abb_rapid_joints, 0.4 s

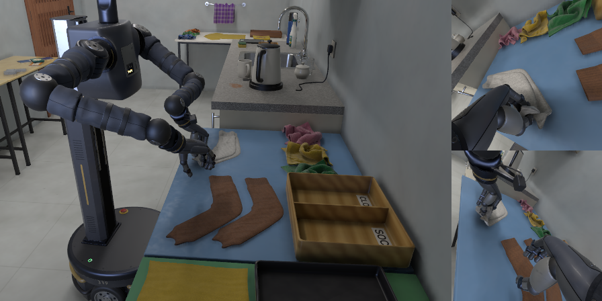R joints 60 87 -81 101 131 -36 -65, 468 -379 111, 13 16 -98, 63 75 20, 42, tips 15 18 124, 21 75 126, 4 76 126, -13 76 121, -28 78 110. L joints 59 -12 -90 82 36 -112 133, 417 -137 42, -6 -12 -99, -71 -69 12, 0, tips 16 -40 123, 21 -55 125, 4 -55 124, -13 -51 122, -28 -52 109. Torso joints 686. Base. Camera 698 -1381 670, -12 89 -43, 99 15 2
T_ROB_R: MoveAbsJ [59.7,87.1,-80.8,101.3,130.9,-36.1,-65.4], vmax, fine, tool0;
T_ROB_R: g_MoveTo 42.0;
T_ROB_R: Set_thumb [15.0,18.3,124.4];
T_ROB_R: Set_index [21.1,75.0,125.7];
T_ROB_R: Set_middle [4.1,75.7,125.6];
T_ROB_R: Set_ring [-12.8,76.4,121.5];
T_ROB_R: Set_little [-27.8,77.7,109.6];
T_ROB_L: MoveAbsJ [59.3,-12.3,-89.5,81.8,36.3,-112.4,133.5], vmax, fine, tool0;
T_ROB_L: g_MoveTo 0.0;
T_ROB_L: Set_thumb [15.6,-40.0,122.8];
T_ROB_L: Set_index [21.2,-54.7,125.2];
T_ROB_L: Set_middle [4.0,-54.5,124.5];
T_ROB_L: Set_ring [-12.6,-50.7,122.0];
T_ROB_L: Set_little [-28.1,-52.2,109.2];
Set_torso [686.0];
Set_base [0.0,0.0,0.0];

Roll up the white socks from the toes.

T_ROB_R: MoveAbsJ [59.7,87.1,-80.8,101.4,130.9,-36.1,-65.5], vmax, fine, tool0;
T_ROB_R: g_MoveTo 41.9;
T_ROB_R: Set_thumb [14.9,18.4,124.4];
T_ROB_R: Set_index [21.1,74.9,125.7];
T_ROB_R: Set_middle [4.1,75.6,125.7];
T_ROB_R: Set_little [-27.7,77.5,109.6];
T_ROB_L: MoveAbsJ [64.8,-6.3,-87.5,84.3,49.8,-105.2,132.8], vmax, fine, tool0;
T_ROB_L: Set_thumb [16.7,-51.7,118.4];
T_ROB_L: Set_index [20.2,-44.5,122.2];
T_ROB_L: Set_middle [4.0,-51.8,123.5];
T_ROB_L: Set_ring [-12.6,-50.5,122.0];
T_ROB_L: Set_little [-27.1,-50.9,109.1];
